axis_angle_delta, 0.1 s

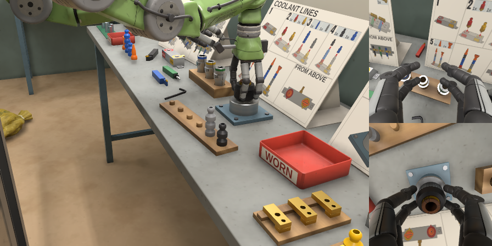R 566 2 73, 0 0 -100, 16 99 0, 52, tips 18 -34 147, 18 34 146, -18 34 147, -18 -35 147. L 562 218 159, 79 23 -57, 29 -96 0, 42, tips 18 29 146, 18 -29 147, -18 -29 147, -18 29 147. Base. Camera 63 -880 456, 31 84 -43, 94 -35 0

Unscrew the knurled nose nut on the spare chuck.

right position: 0.0 0.0 -0.1; rotation: -0.02 0.10 -0.99 0.7; index: 0.0 0.0 0.0; middle: 0.0 0.0 0.0; ring: 0.0 0.0 0.0
left position: 0.0 0.0 0.0; gripper: 4.2; thumb: 0.0 0.0 0.0; index: 0.0 0.0 0.0; middle: 0.0 0.0 0.0; ring: 0.0 0.0 0.0
base: 0.0 0.0 0.0
